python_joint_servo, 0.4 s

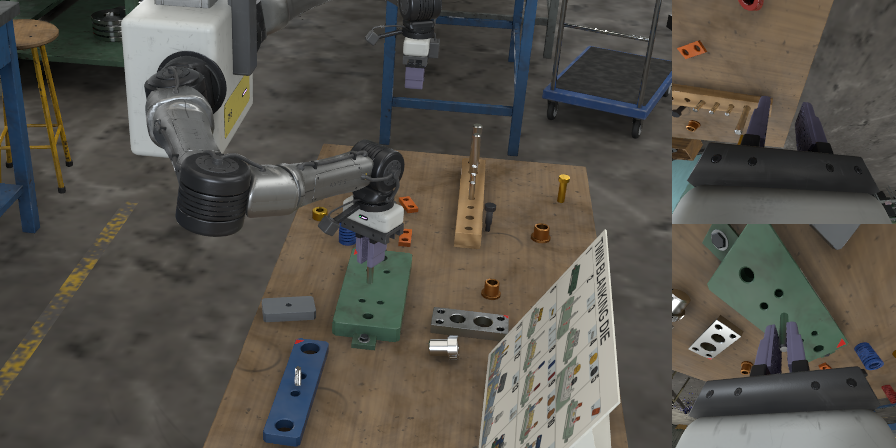R joints 96 70 -105 125 86 -81 -5, 404 -330 108, 0 0 -100, -87 50 0, 11. L joints 99 61 -91 123 98 -94 62, 423 277 207, 0 0 -100, 0 100 0, 34. Torso joints 315. Base. Camera 547 -1825 1003, -12 87 -49, 99 15 3
right.servo_j([1.678, 1.226, -1.829, 2.190, 1.509, -1.417, -0.085])
right.gripper.move(0.011)
left.servo_j([1.733, 1.072, -1.586, 2.150, 1.705, -1.640, 1.082])
left.gripper.move(0.034)
torso.move(0.315)
base.move(0.000, 0.000, 0.000)

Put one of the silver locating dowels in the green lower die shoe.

right.servo_j([1.665, 1.298, -1.833, 2.201, 1.491, -1.416, -0.143])
right.gripper.move(0.000)
